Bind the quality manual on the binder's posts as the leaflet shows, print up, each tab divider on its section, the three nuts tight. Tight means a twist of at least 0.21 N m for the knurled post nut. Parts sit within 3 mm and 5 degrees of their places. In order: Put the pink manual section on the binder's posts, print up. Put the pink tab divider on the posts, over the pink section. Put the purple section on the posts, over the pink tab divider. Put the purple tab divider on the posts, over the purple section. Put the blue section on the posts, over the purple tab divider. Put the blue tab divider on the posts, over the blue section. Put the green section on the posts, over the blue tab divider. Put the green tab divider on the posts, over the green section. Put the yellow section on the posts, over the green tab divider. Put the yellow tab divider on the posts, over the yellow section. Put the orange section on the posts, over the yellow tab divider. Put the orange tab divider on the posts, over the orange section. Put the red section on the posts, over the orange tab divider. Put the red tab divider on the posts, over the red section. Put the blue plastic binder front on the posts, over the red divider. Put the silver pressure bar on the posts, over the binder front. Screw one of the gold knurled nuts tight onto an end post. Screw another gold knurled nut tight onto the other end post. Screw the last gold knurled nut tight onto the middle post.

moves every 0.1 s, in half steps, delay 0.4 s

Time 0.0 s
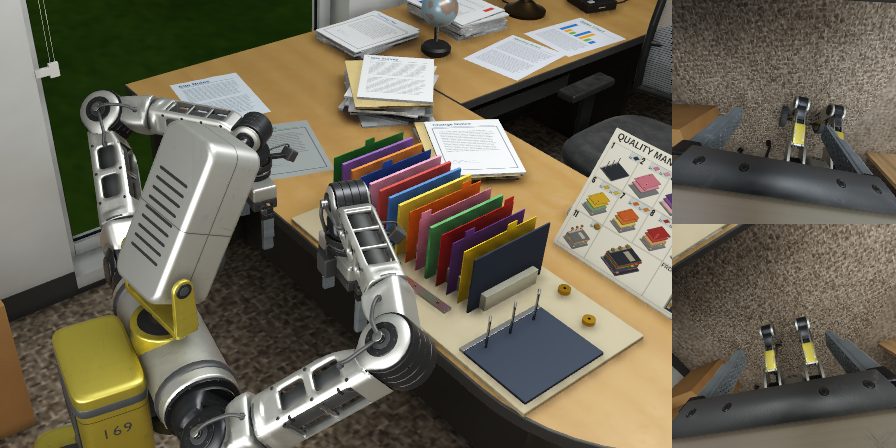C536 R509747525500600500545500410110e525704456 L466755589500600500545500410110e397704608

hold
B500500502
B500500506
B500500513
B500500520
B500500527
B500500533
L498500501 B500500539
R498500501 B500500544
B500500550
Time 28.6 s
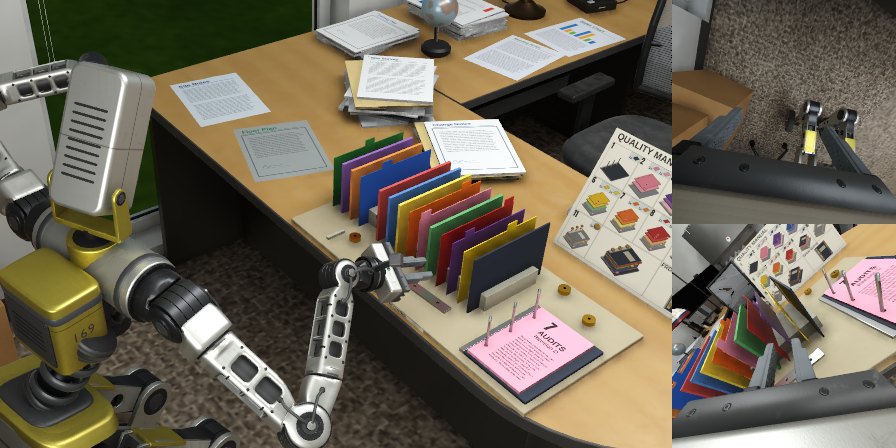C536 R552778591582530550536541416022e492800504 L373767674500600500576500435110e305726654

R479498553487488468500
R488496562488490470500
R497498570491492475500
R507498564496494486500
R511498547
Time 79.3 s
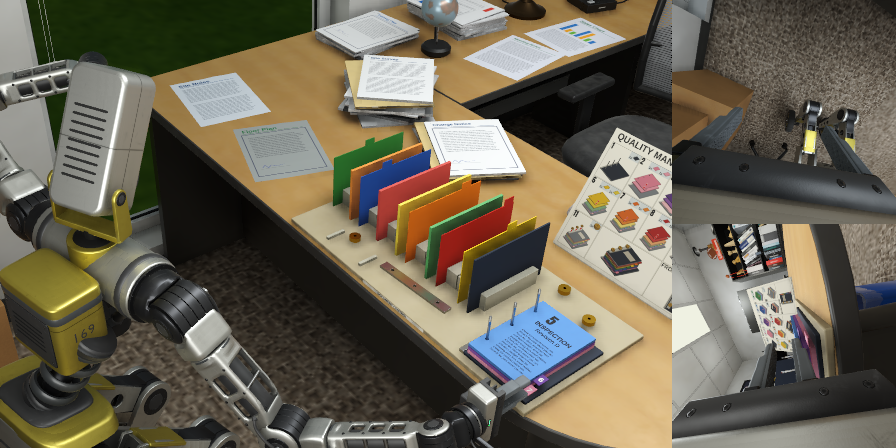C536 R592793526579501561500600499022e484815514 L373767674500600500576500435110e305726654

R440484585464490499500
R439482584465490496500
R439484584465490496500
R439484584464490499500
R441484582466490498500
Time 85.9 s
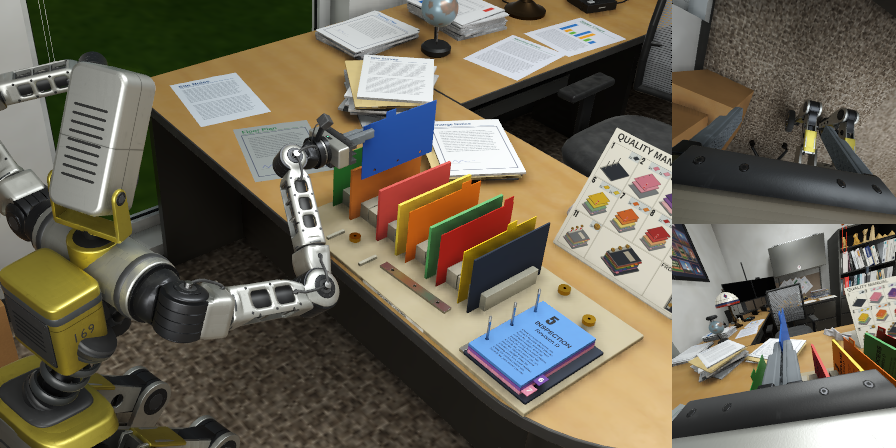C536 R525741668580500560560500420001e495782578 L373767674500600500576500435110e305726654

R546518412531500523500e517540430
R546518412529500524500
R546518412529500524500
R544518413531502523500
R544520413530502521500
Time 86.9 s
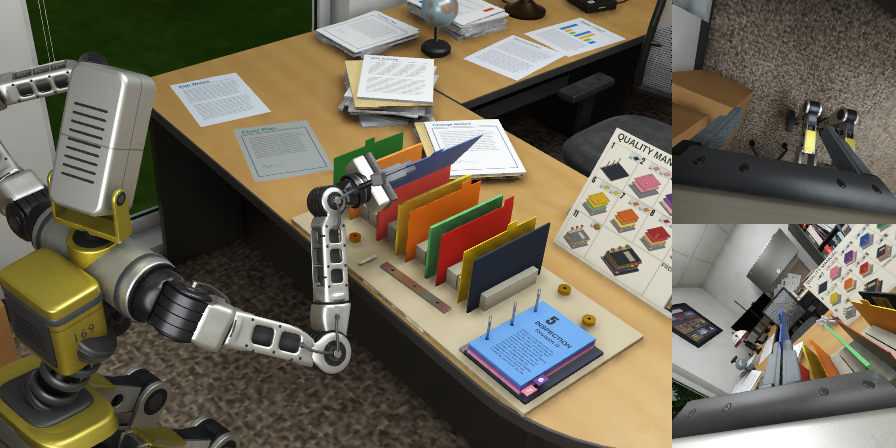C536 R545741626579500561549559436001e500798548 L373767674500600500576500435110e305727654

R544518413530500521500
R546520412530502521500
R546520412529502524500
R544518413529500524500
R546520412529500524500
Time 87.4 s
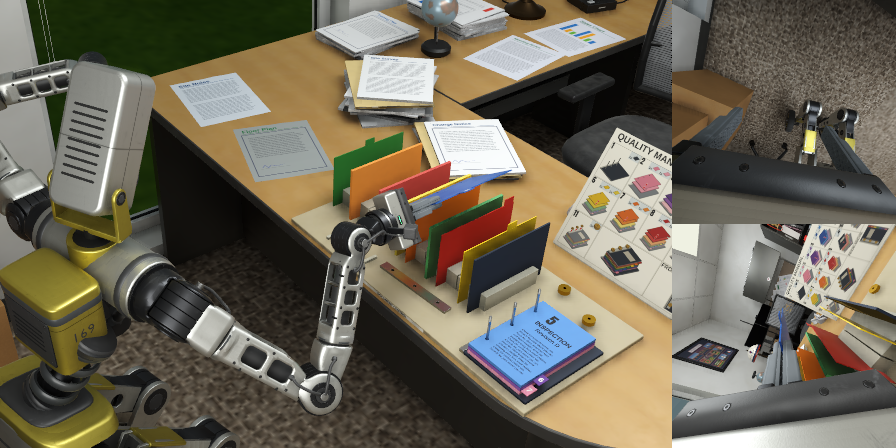C536 R556746604579501561535581454001e497805531 L373767674500600500576500435110e305726654

R547524411528502522500
R550530411526502522500
R550538414522500517500
R552546417517500513500
R551558423510502508500
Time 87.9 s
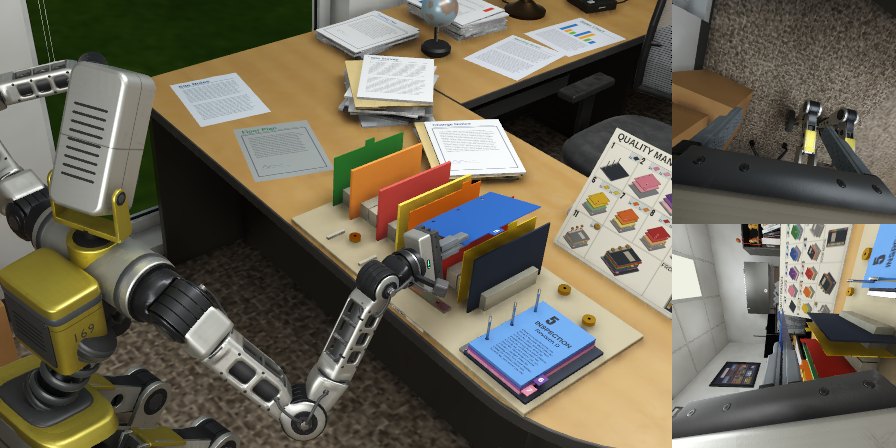C536 R569751578579500561514597481001e491810522 L373767674500600500576500435110e305726654

R551564427505502504500
R550570433
R550570437
R542562447
R533548458
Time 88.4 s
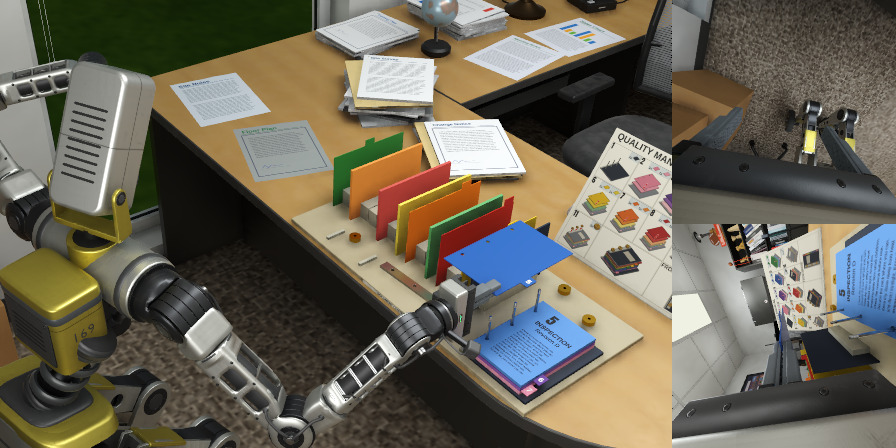C536 R582762556579500561500600499001e487813517 L373767674500600500576500435110e305726654

R519534474
R509524487
hold
R502504499
hold
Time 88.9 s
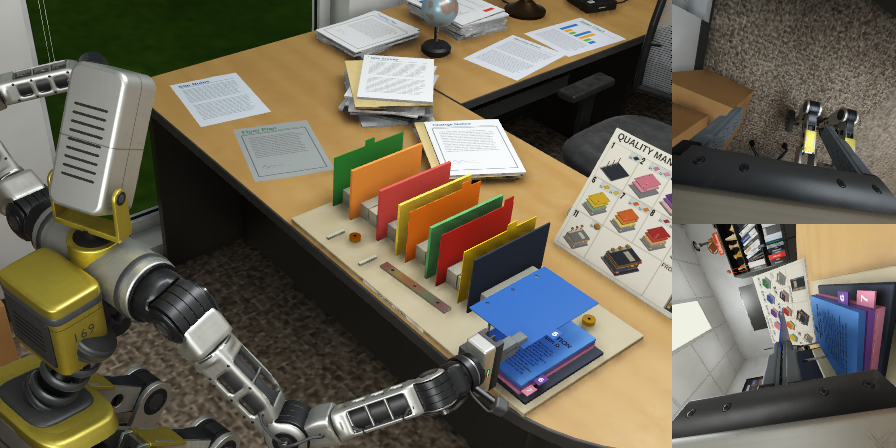C536 R593778541579500561500600500001e486812514 L373767674500600500576500435110e305726654

hold
hold
hold
R498498501
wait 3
R500506500
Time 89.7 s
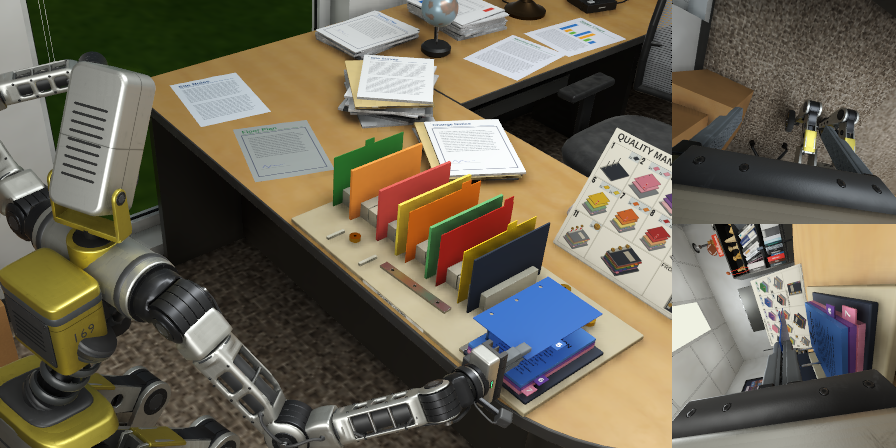C536 R595782539579500561499600500001e486813515 L373767674500600500576500435110e305726654

R500512500503500501500
R500514500
R500512500
R500508500
hold
hold
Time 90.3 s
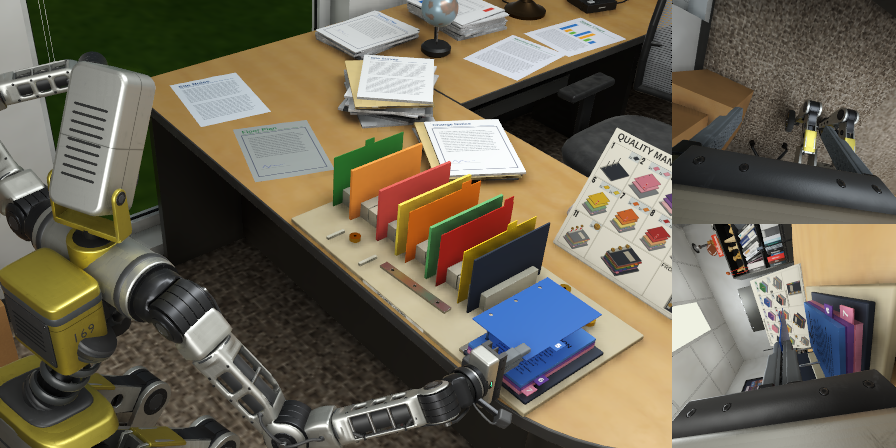C536 R594783539579500561499600500001e486813515 L373767674500600500576500435110e305726654

hold
R500510500
R500520500
R500532500
R500536500
R500532500
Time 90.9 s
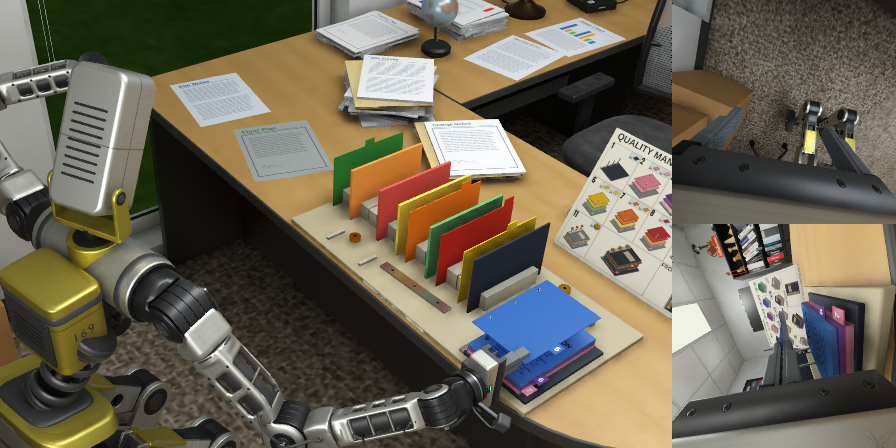C536 R594785539579500561499600501001e485814515 L373767674500600500576500435110e305726654

R500526500500500500510
R498514501500500500508
hold
hold
hold
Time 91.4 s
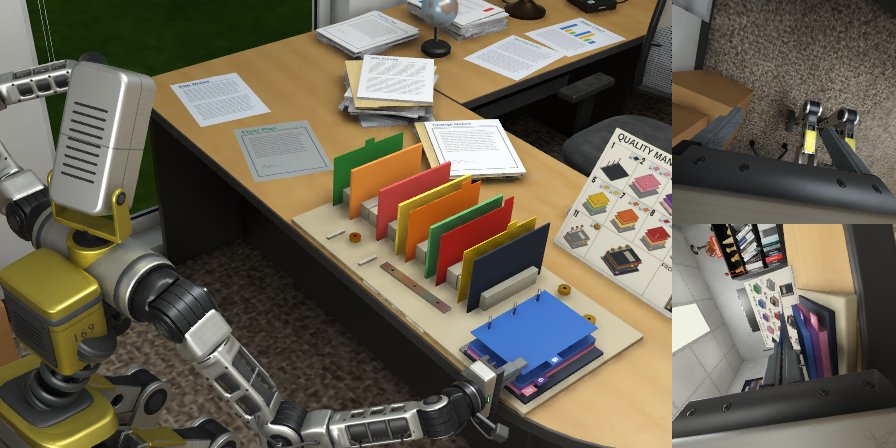C536 R594793539579500561499600501001e483816517 L373767674500600500576500435110e305726654

hold
R502500480
R503500460
R504498443
R500494441497500499514
R480476454494500502500
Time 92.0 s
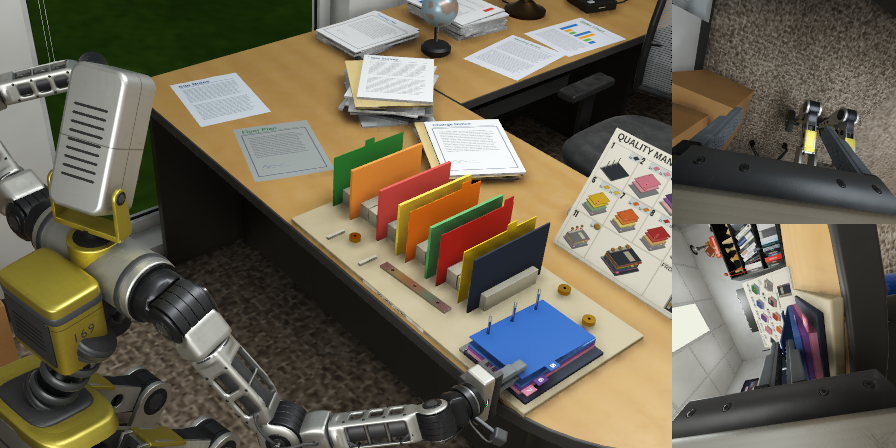C536 R594795539579500561499600501007e483816517 L373767674500600500576500435110e305726654

R457462477488498503500
R442462513477496505500
R438474544468494506500
R439480560465492508500
R437480561463492509500
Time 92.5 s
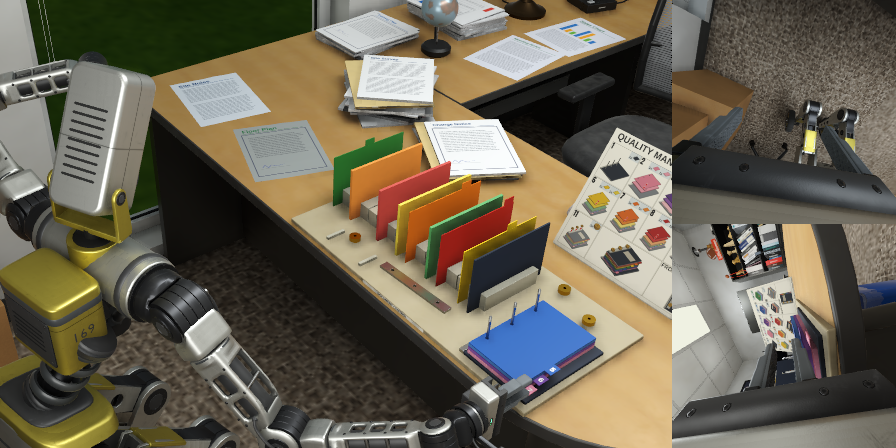C536 R593793526579502561499600499021e483814511 L373767674500600500576500435110e305726654

R437480561462492507500
R439480560463492505500
R441482564462492500500
R445482566465492496500
R450484567466492491500
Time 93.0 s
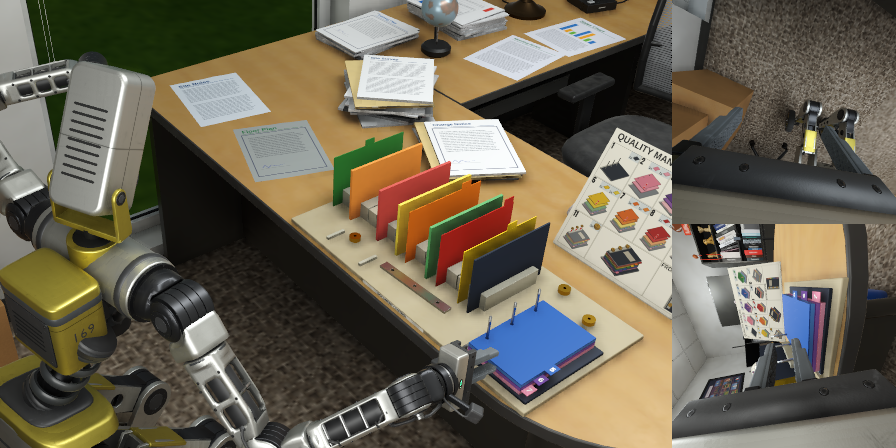C536 R577785537575524561493596471021e477814502 L373767674500600500576500435110e305726654

R455486567467490485500
R464490566470490479500e518472487
R472492565472490475500
R480494562477490472500
R484494557481490470500
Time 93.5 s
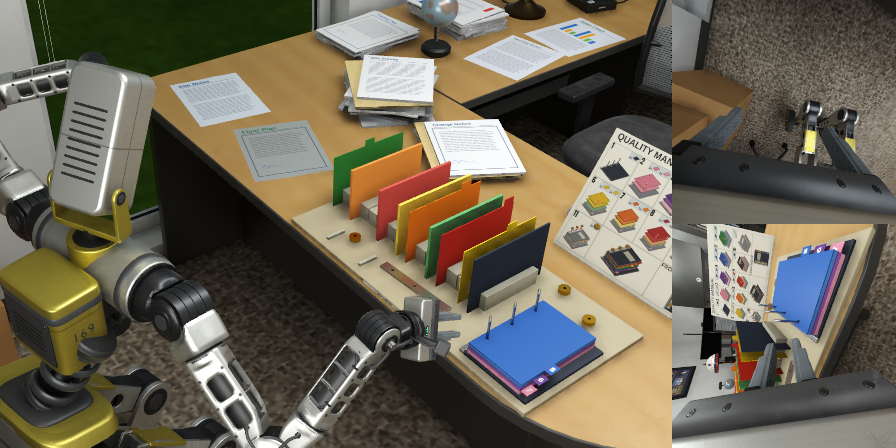C536 R562780554572543554497581441021e479808496 L373767674500600500576500435110e305726654

R486498556484490467500
R489498557483490466500
R490498556483490466500
R489496554484490467500
R488496555484488467500
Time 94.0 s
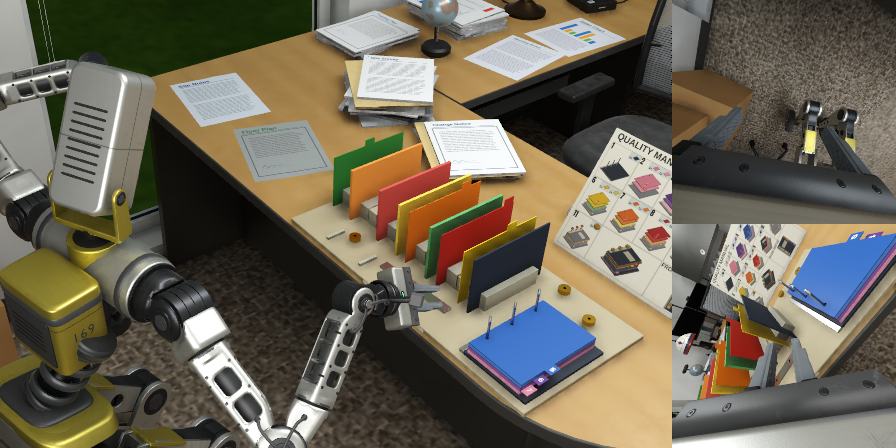C536 R555778570577538550519562424021e484802494 L373767674500600500576500435110e305726654

R488498555484488467500
R488500555484490467500e515498519
R489498557483490466500
R489498557483490466500
R489500557484490467500
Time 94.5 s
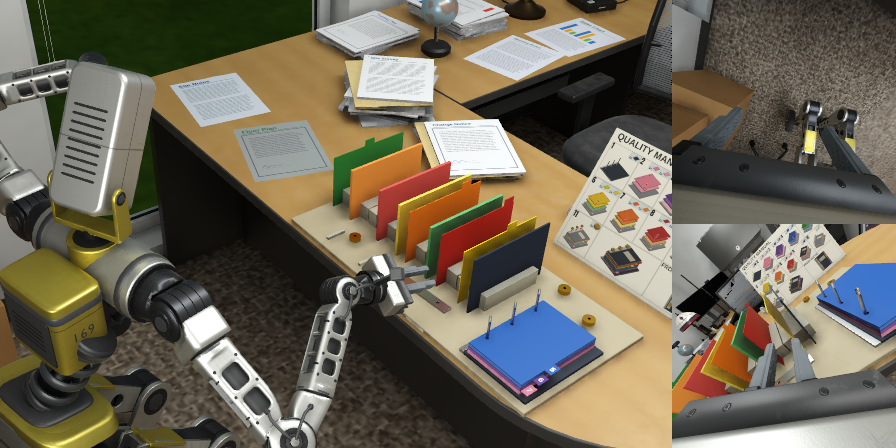C536 R552777585582522553542540418021e487801497 L373767674500600500576500435110e305726654

R495500567486492471500
R504498573488494477500
R511498566492496488500
R514498548497498495500
R511500524
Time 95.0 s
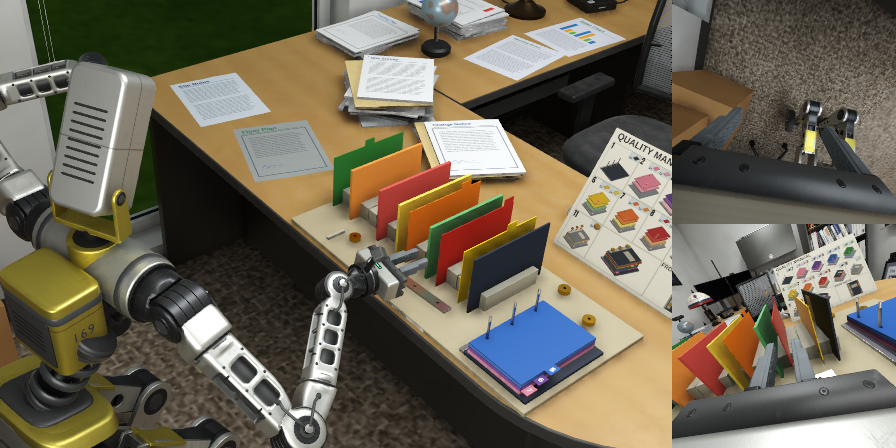C536 R550777599581507558556514419021e490802504 L373767674500600500576500435110e305726654

hold
R500500500
hold
R501500502
R509500506
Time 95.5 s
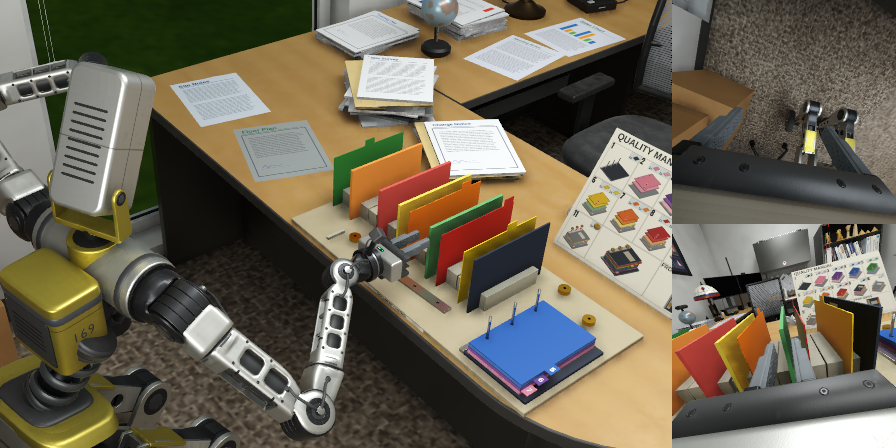C536 R552777615580500560560499420021e494806517 L373767674500600500576500435110e305726654

R519500514
R527500521503498501500
R529502524
R528502522500500500500
R523500518e510490520
Re508492509
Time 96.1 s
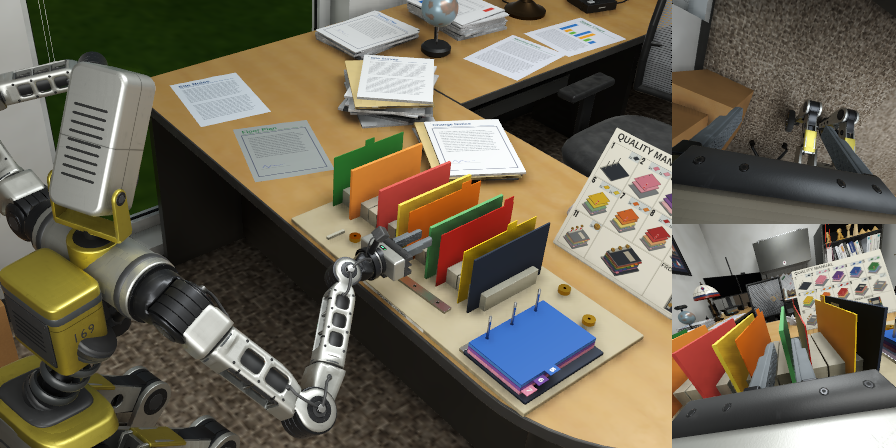C536 R553777616580500560560499420021e494806519 L373767674500600500576500435110e305726654

R504500502
hold
R500498500500500500478
hold
R500500500
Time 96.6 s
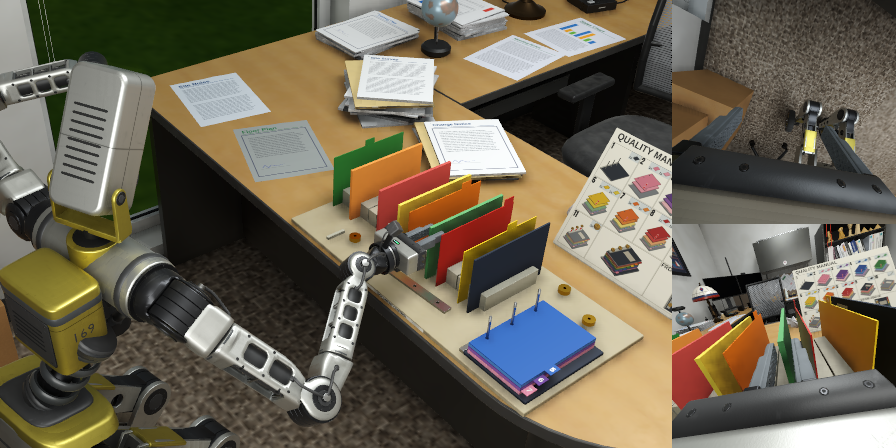C536 R560777621579500561561500421021e496805524 L373767674500600500576500435110e305726654

hold
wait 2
R500482500
R500460500
R500426500
R500406500
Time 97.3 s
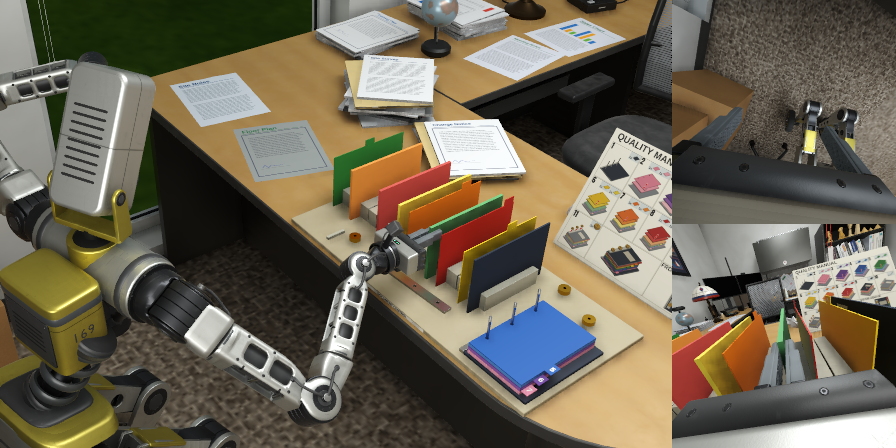C536 R560777621579500561561500421006e496805524 L373767674500600500576500435110e305726654

R500392500
R500388500
R500386500503500498500e529442531
R501388497
R504396488506500501500
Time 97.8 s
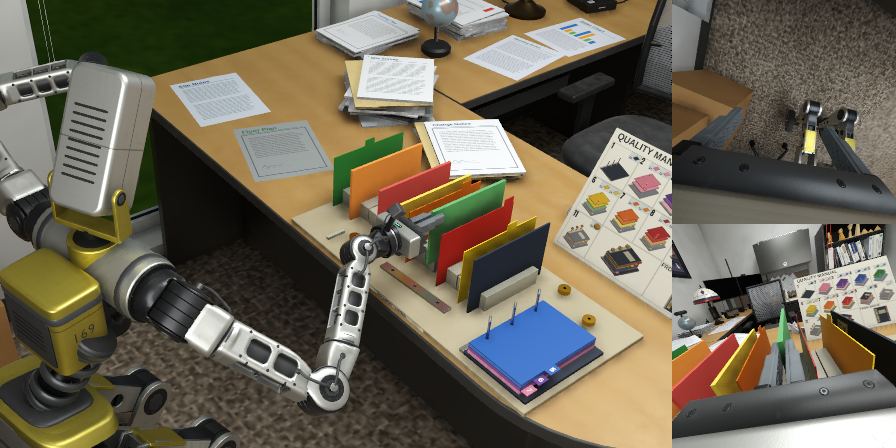C536 R560764621580501561561500420006e501798527 L373767674500600500576500435110e305726654

R506412480510500505500
R514454463520500513500
R522496446528500518500
R526520436532500520500
R524522437531500523500
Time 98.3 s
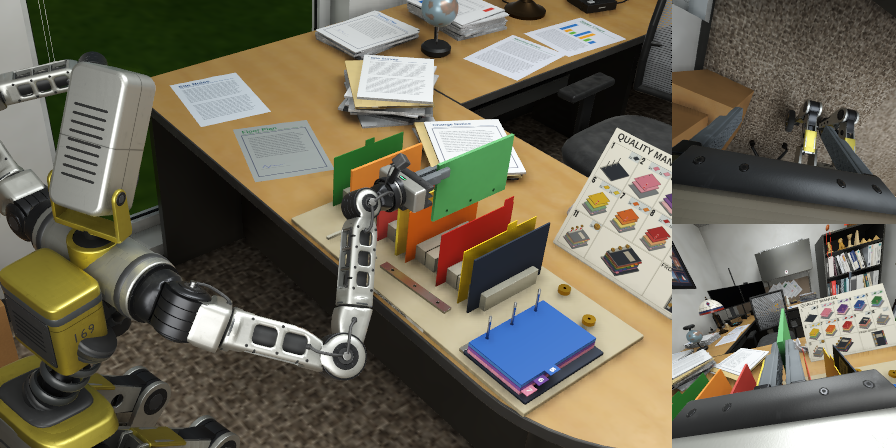C536 R561735621580500561561502421006e508784535 L373767674500600500576500435110e305726654

R524520437531500523500
R524520437531502523500
R524522437529502524500
R525522439530500521500
R525522439530500521500
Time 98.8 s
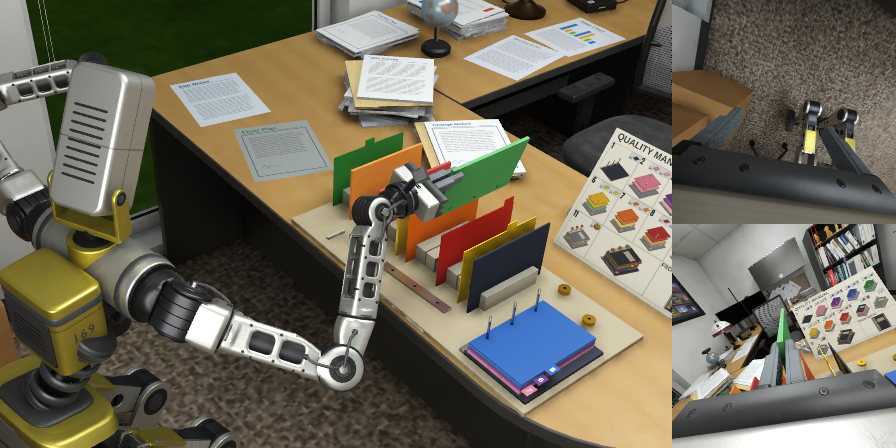C536 R565732609579499561559527424006e507786527 L373767674500600500576500435110e305727654

R525522439531502523500
R524522437531502523500
R524522437531500523500
R527522438529500524500
R525522439529500524500
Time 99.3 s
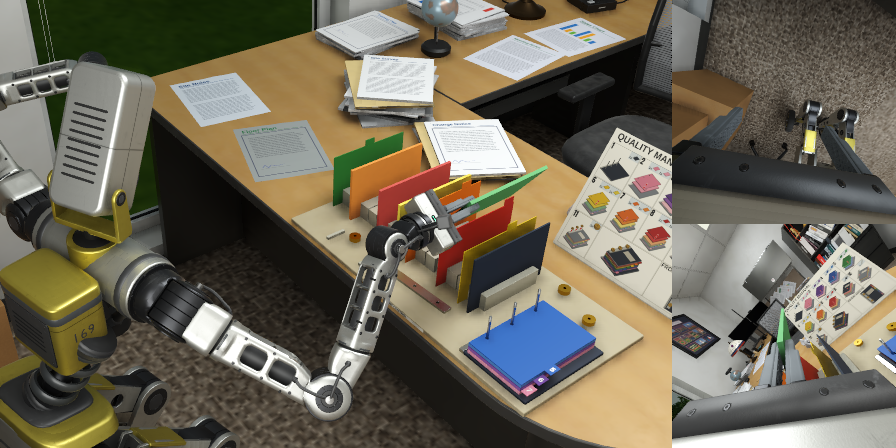C536 R572738590579499561549561438006e502793517 L373767674500600500576500435110e305727654

R525522439531502523500
R524522437531502523500
R524522437530500521500
R524522437530500521500
R527526438531500523500
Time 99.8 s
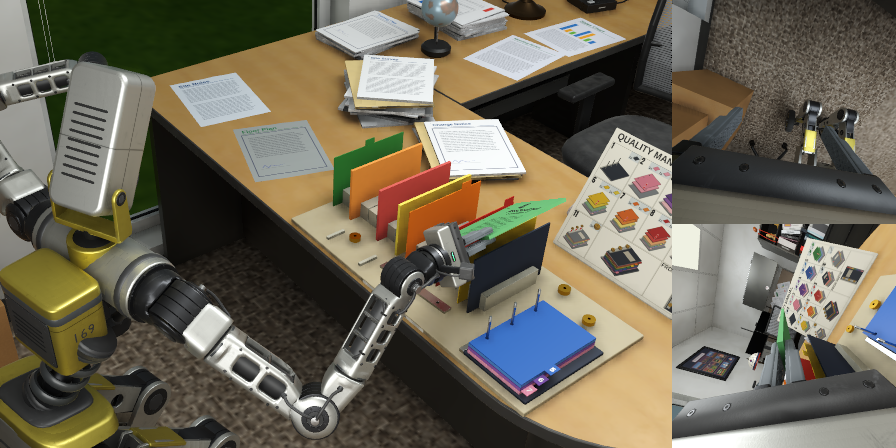C536 R578744575579500561534583456006e497800514 L373767674500600500576500435110e305727654

R527532438529500524500
R529550437527502521500
R530570439522502517500
R529588448514500510500
R526592460508500505500
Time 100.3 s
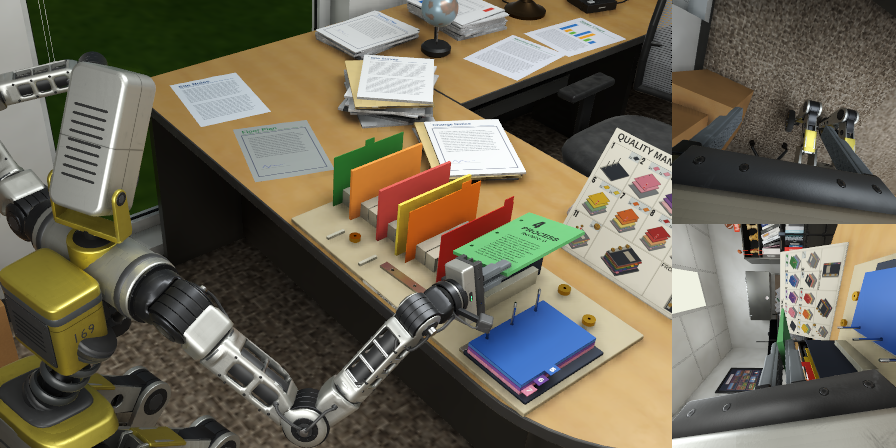C536 R585751557579499561513598484006e494805514 L373767674500600500576500435110e305726654

R522584472
R518568479
R509546487
R503528493
hold
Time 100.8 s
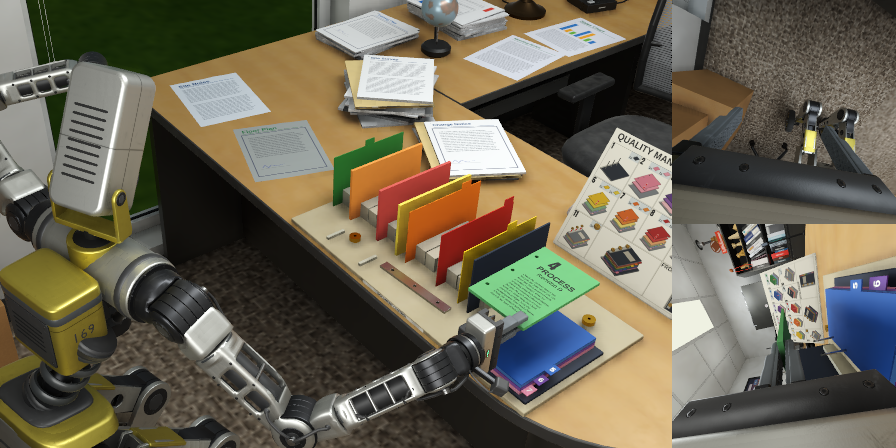C536 R592770542579500561500600501006e489810515 L373767674500600500576500435110e305727654

R500500500
hold
hold
R500504500500500500500
R500510500
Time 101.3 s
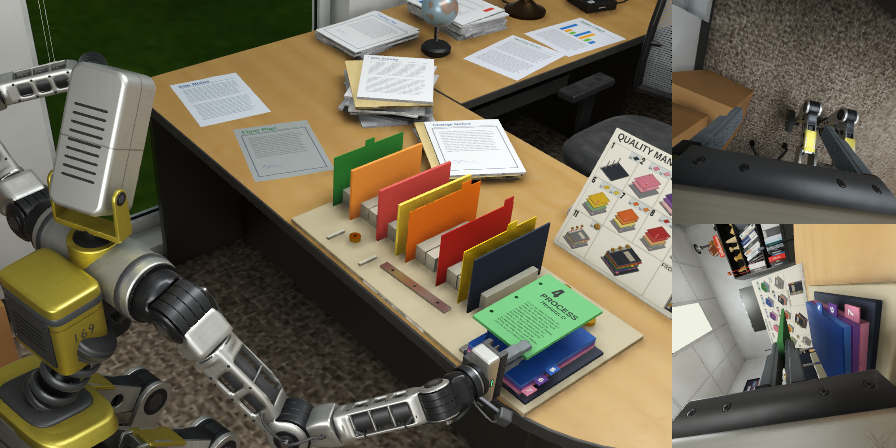C536 R595782539579500561500600501006e487813516 L373767674500600500576500435110e305726654

R500514500
R500512500
hold
hold
hold
R500516500
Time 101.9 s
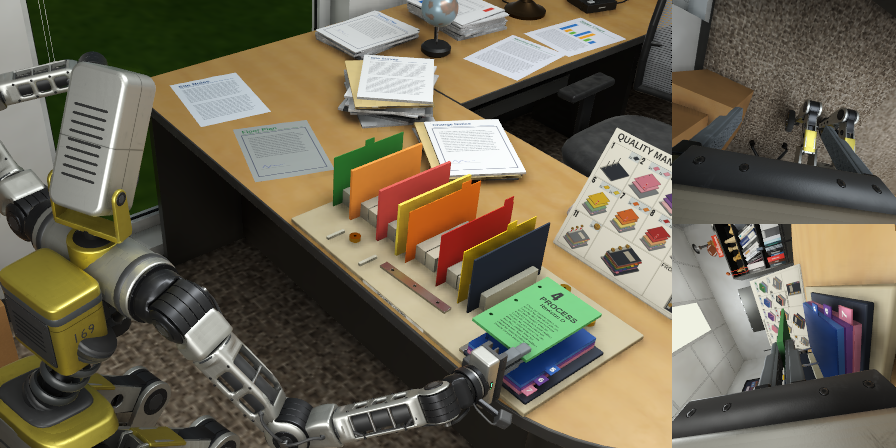C536 R595784539579500561499600500006e486813517 L373767674500600500576500435110e305726654

R498534501
R498544501
R500538500500502500510
R500524500500500500507
hold
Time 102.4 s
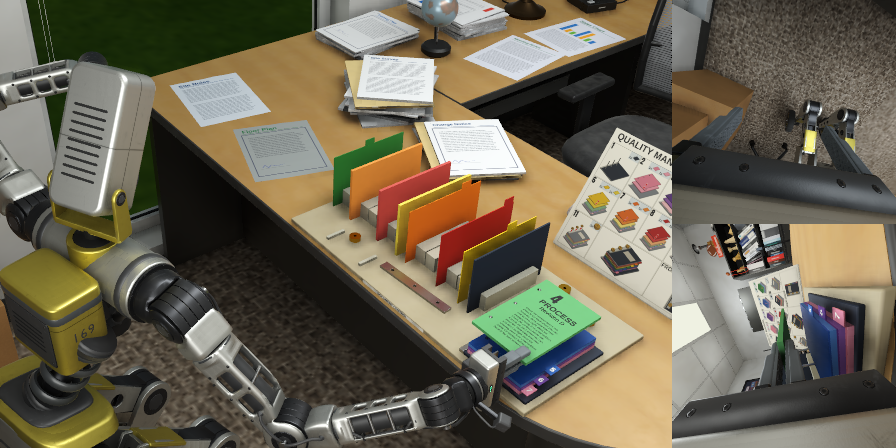C536 R595787539579500561499600500006e486814517 L373767674500600500576500435110e305726654

hold
hold
hold
hold
R501498483
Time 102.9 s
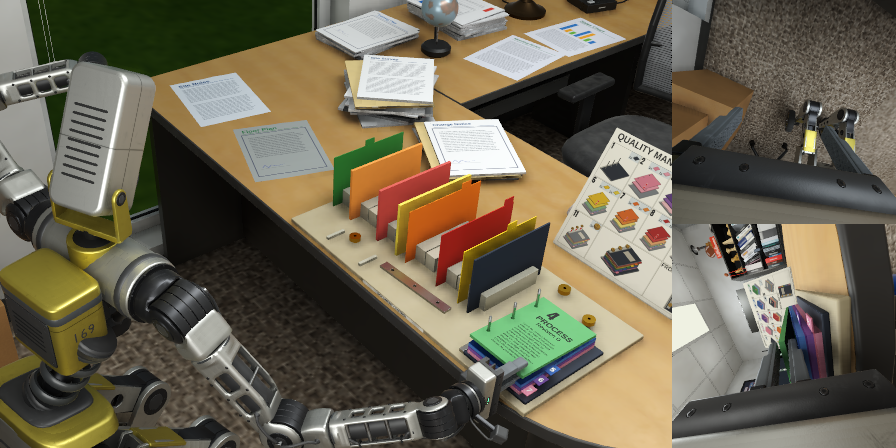C536 R594793539580500561499600500013e483816519 L373767674500600500576500435110e305726654

R502498463
R503498446
R500496441500500500509
R482480452497500499500
R460464478493500500500
R445466525487498501500
R439480567482496502500
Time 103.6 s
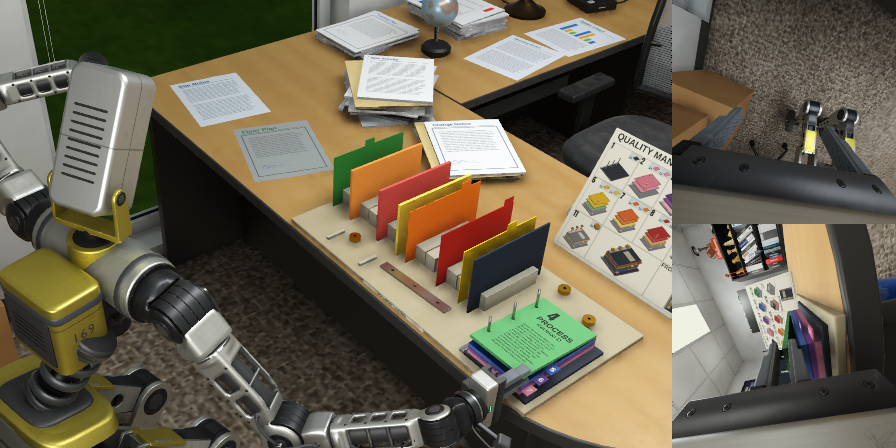C536 R595793532580500561499600500013e484815516 L373767674500600500576500435110e305726654

R437488587479496501500
R436488590479496501500
R436488590478496502500
R435488588478496502500
R435486588478496500500
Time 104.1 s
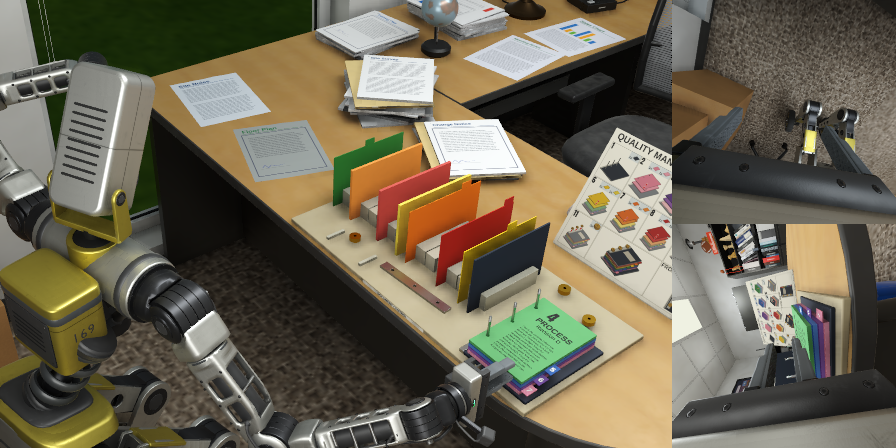C536 R586787531579505561499600493022e478817511 L373767674500600500576500435110e305726654

R437488587479496501500
R437486587479494501500
R437486587477494501500
R437486587478496500500
R438488589477496498500
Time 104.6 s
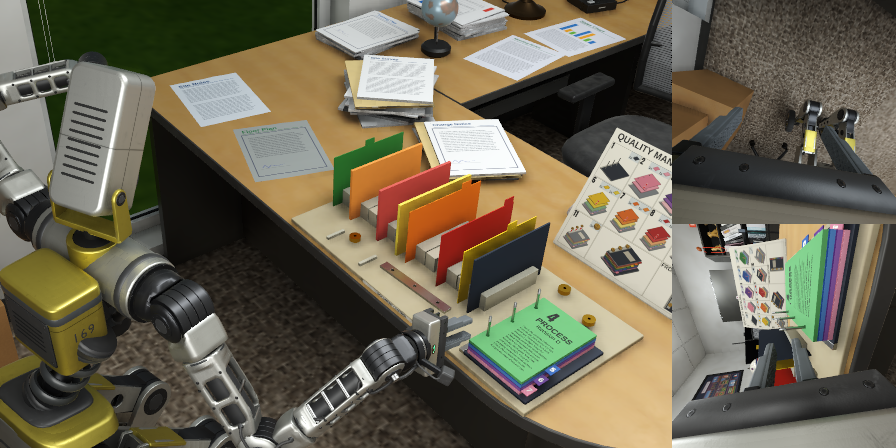C536 R569784554577519561498596473022e473821512 L373767674500600500576500435110e305726654

R438490589478494495500
R440490588479494492500
R441492590478494488500
R442492591478494483500
R440494592478494481500
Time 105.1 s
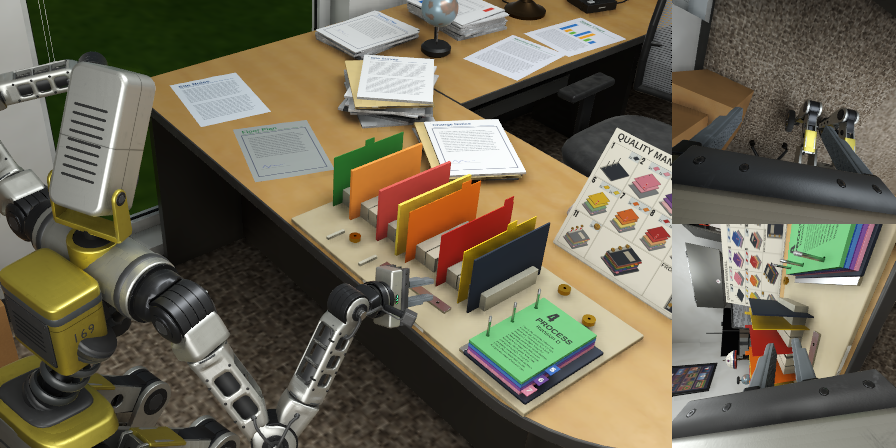C536 R551780580575532558499588453022e479819516 L373767674500600500576500435110e305726654

R441496594479494478500
R445498592478492473500
R446500591479492471500e507488560
R448500590481490470500e504488559
R450498589481490470500e499490562
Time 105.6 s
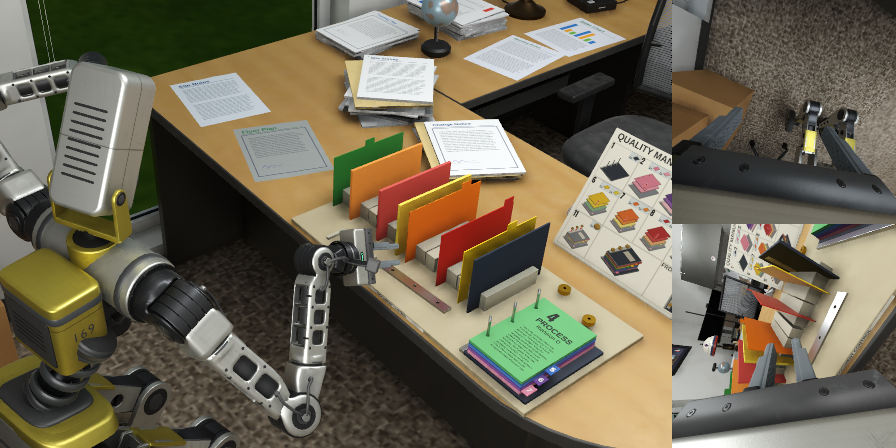C536 R537778602576534555510577437022e488815529 L373767674500600500576500435110e305726654

R450500586481492470500e495490563
R449500587480492468500
R449500587478490469500
R449498587479492471500
R450498586481492470500
